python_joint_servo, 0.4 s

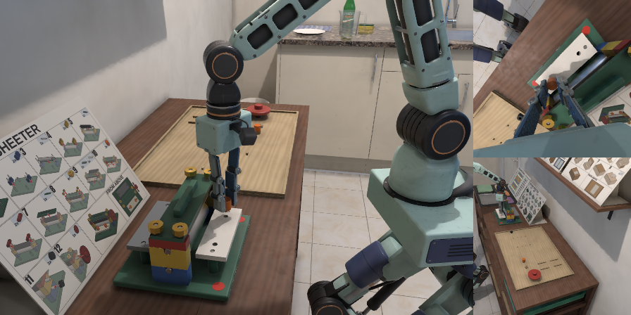R joints -6 16 -2 110 1 53 50, 463 31 110, 0 0 -100, 73 68 0, 22. Torso joints 239. Base. Camera 503 747 548, -8 -90 -44, -100 9 -1
arm.servo_j([-0.104, 0.280, -0.037, 1.928, 0.012, 0.933, 0.881])
arm.gripper.move(0.022)
torso.move(0.239)
base.move(0.000, 0.000, 0.000)

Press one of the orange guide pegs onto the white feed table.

arm.servo_j([-0.101, 0.280, -0.039, 1.934, 0.012, 0.924, 0.877])
arm.gripper.move(0.010)
